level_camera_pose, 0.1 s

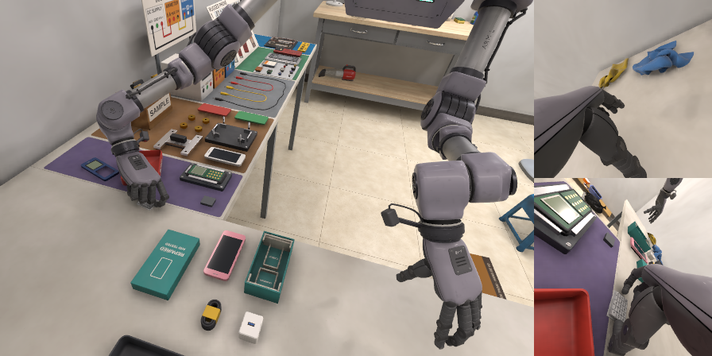R -273 582 540, -11 95 -29, 84 -7 -55, 28, tips 15 17 109, 24 77 110, 5 43 74, -11 40 66, -27 38 59. L 314 488 243, 0 100 -1, -29 1 96, 96, tips 15 12 123, 26 -105 124, 5 -106 125, -16 -106 122, -40 -102 103. Base. Camera 585, 5 65 76, 100 -8 0
R432645385489595471584493445028t500500500i500500500m500500500r500500500l500500500 L579622311500600499471501596096t500500500i500500500m500500500r500500500l500500500 B500500500

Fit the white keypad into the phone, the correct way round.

R432645385489595472584493445027t500502500i500499500m500500499r500500499l500500499
